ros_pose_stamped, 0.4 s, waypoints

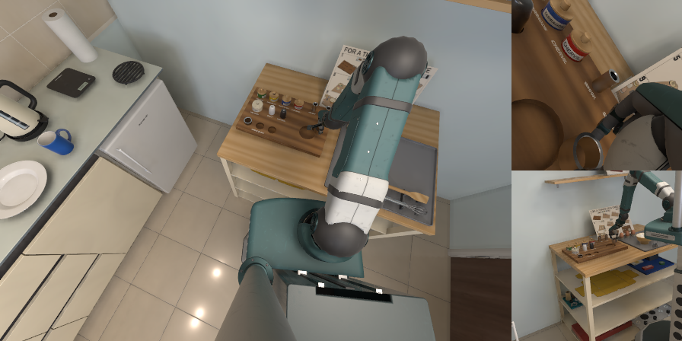R 592 -85 932, 0 -13 -99, 100 -1 0, 23, tips 16 20 124, 15 71 125, 7 45 63. Base. Camera -2 178 1727, 39 4 -92, 10 -100 0
pose: {position: {x: 0.5919, y: -0.0852, z: 0.9317}, orientation: {x: 0.709, y: 0.703, z: -0.045, w: 0.044}}
gripper: {position: 0.0233}
thumb: {thumb_x: 0.0157, thumb_y: 0.0197, thumb_z: 0.1240}
index: {index_x: 0.0155, index_y: 0.0711, index_z: 0.1253}
middle: {middle_x: 0.0067, middle_y: 0.0449, middle_z: 0.0631}
base: {forward: 0.0000, left: 0.0000, turn_left: 0.000}

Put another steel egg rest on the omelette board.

pose: {position: {x: 0.6008, y: 0.0672, z: 0.9309}, orientation: {x: 0.605, y: 0.794, z: -0.037, w: 0.048}}
gripper: {position: 0.0079}
thumb: {thumb_x: 0.0160, thumb_y: 0.0291, thumb_z: 0.1227}
index: {index_x: 0.0165, index_y: 0.0613, index_z: 0.1233}
middle: {middle_x: 0.0067, middle_y: 0.0450, middle_z: 0.0631}
